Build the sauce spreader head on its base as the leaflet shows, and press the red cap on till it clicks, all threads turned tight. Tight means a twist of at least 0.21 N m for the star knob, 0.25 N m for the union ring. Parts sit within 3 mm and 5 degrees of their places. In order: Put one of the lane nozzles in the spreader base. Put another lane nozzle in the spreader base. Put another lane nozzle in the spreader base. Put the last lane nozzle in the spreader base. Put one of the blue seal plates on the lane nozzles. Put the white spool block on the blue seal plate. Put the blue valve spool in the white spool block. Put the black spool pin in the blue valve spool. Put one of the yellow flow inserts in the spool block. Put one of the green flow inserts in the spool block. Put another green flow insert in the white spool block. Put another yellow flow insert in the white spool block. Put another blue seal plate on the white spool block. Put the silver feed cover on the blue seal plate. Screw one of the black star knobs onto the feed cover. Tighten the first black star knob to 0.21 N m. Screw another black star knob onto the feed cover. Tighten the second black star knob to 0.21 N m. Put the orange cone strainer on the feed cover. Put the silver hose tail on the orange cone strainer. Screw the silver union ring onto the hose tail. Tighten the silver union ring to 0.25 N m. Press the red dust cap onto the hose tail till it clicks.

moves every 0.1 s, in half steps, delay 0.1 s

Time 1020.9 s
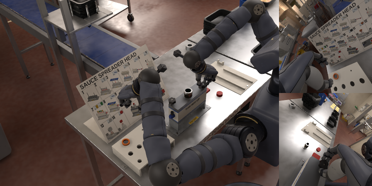C541 R552724516499600500580501560025t516527624i524566625m507567625r490543556l478542551e600646530 L476705464500600500579500439044t515483624i524424625m506424625r490460566l478461559e502686374

R505500496498522501500
hold
R506502498497500499500
Rt501525491i498489497m499490496
Rt500512497i499495499m500495498
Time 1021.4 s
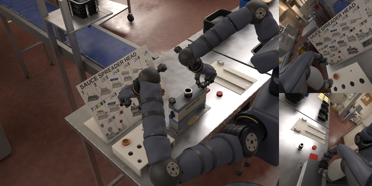C541 R553724516498600500589501546025t517526625i524566625m507566625r490543556l478542551e600643521 L476704464500600500579500438044t515483624i524424625m506424625r490460566l478461559e502686374

Rt500499500i500501500m501500500
Rt500499500i500502500m500502500
R503500497t500498500i500503500m500503500
R501500497500484500500t499498500i500504500m500504500e502502512
R502500499500458500500t499495499i500506500m500506500r500499502l500499502e504512541
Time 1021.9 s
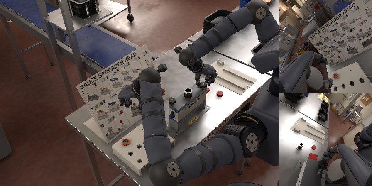C541 R553724515499600500588501547031t517523625i524569625m507569625r490543556l478542551e600643521 L476704464500600500579500438044t515483624i524424625m506424625r490460566l478461559e502686374

R503500501500428500500t498496499r500497504l500499503e506524570
R501500502500404500500t499498500r500498506l501498506
R499500503500390500500t499500500i499501500r500499504l501499503
R499498498500386500500l501498503e541502555
R501498497500386500500r500500502l501499503
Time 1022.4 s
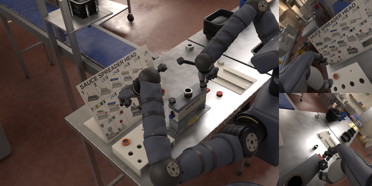C541 R553724515500600499528501596040t516519624i524574625m507574625r490540562l478540556e604646534 L476704464500600500579500438044t515483624i524424625m506424625r490460566l478461559e502686374

R501500502500386500500r500500502
R499502503500386500500r500500502l500500502
R501502502500386500500r500500502
R502500499500386500500
R502500499498386501500e578572591
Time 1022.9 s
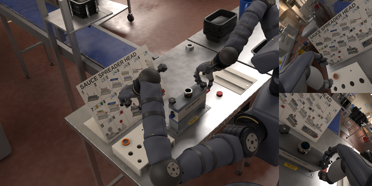C541 R553725515501600499429501570040t515519624i523574625m507574625r490540565l479539559e619653555 L476704464500600500579500438044t515483624i524424625m506424625r490460566l478461559e502686374

R501500502498392501500
R501500502499398503500
R499500503498404501500
R498500501500408500500e516586543
R497500499500408500500e485610542
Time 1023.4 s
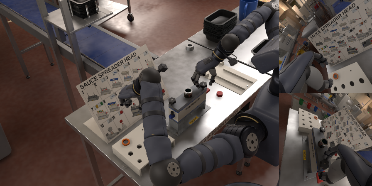C541 R553724515501600500402501482040t515519624i523574625m507574625r490540566l479539559e635673575 L476704464500600500579500438044t515483624i524424625m506424625r490460566l478461559e502686374

R498502501497404499500e455636535
R499502504497396499500e440620518
R499502503499390498500
R499500498500386500500
R499500496500384500500
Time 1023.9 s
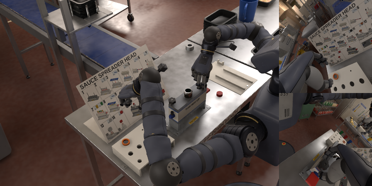C541 R553724516500600501457501410040t515519624i523574625m507574625r490540566l479539559e624701581 L476704464500600500579500438044t515483624i524424625m506424625r490460566l478461559e502686374

R499500498499384498500e409510465
R499500498501384497500e404492454
R499500498502384499500e411480449
R499500498502384499500e428444448
R499498498502384499500e446406445
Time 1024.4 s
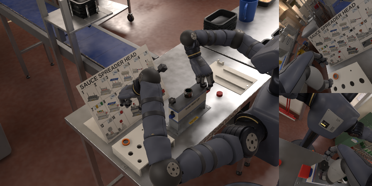C541 R553725515499600499559500419040t515519624i523574625m507574625r490540566l479539559e600704572 L476704464500600500579500439044t515483624i524424625m506424625r490460566l478461559e502686374

R501498497502398499500e466394447
R502498499502420499500e483394449
R501498502502450499500e494424462
R501500502502478499500
hold
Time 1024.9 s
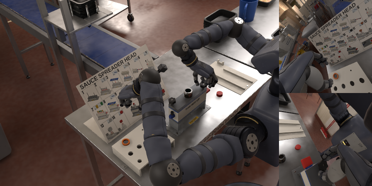C541 R553724515500600500598500478040t515519624i523574625m507574625r490540566l479539559e592680559 L476704463500600500579500439044t515483624i524424625m506424625r490460566l478461559e502686374

R501500502500500500500
hold
Rt500505500i500496500m500496500
R499500498
Ri500496500m500496500
